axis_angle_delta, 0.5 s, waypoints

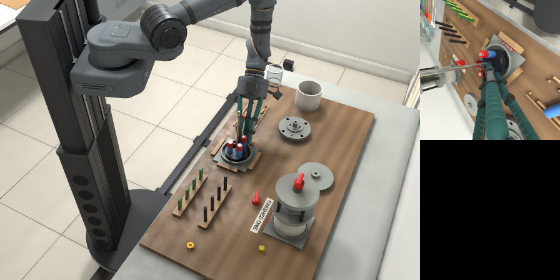R 462 -40 74, -6 -71 -71, -84 42 -35, 21. Base. Camera 482 -1013 1070, -9 69 -72, 99 13 0

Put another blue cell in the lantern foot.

position: 0.0 0.0 -0.8; rotation: 0.85 -0.33 0.40 0.1; gripper: 3.2
base: 0.0 0.0 0.0
